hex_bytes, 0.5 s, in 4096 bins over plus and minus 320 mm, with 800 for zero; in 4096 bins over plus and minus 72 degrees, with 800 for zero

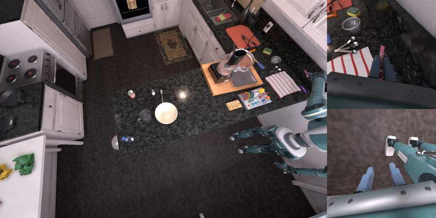R 1451 1695 -224, -19 96 20, -62 -28 74, 40. L 1620 1118 797, -2 62 79, 94 27 -19, 10. Base. Camera 2173, -4 94 33, 100 4 0

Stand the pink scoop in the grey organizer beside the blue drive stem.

800800800800800800A217E974C6777E2797B6BF20800800800
